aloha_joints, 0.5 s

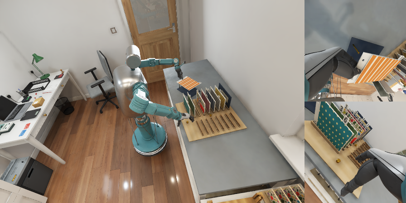R joints 33 124 -66 133 33 -11 71, 322 -467 100, 0 0 -100, 100 0 0, 96, tips 15 -12 123, 21 106 124, 4 106 125. L joints 73 29 -69 63 116 -73 98, 559 60 104, -21 -98 -4, -2 -4 100, 0, tips 15 -40 124, 21 -51 126, 6 -52 125. Torso joints 263. Base. Camera 30 -1144 1076, 9 73 -68, 93 -30 -20
[1.276, 0.514, -1.206, 1.099, 2.031, -1.279, 1.711, 0.00, 0.015, -0.040, 0.124, 0.021, -0.051, 0.126, 0.006, -0.052, 0.125, 0.569, 2.169, -1.158, 2.314, 0.572, -0.190, 1.236, 1.00, 0.015, -0.012, 0.123, 0.021, 0.106, 0.124, 0.004, 0.106, 0.125, 0.263, 0.000, 0.000, 0.000]

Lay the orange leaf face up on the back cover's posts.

[1.274, 0.501, -1.243, 1.046, 2.062, -1.279, 1.674, 0.01, 0.021, -0.077, 0.102, 0.018, -0.023, 0.110, 0.005, -0.039, 0.118, 0.569, 2.168, -1.159, 2.314, 0.571, -0.190, 1.236, 1.00, 0.015, -0.012, 0.123, 0.021, 0.106, 0.124, 0.004, 0.106, 0.125, 0.263, 0.000, 0.000, 0.000]
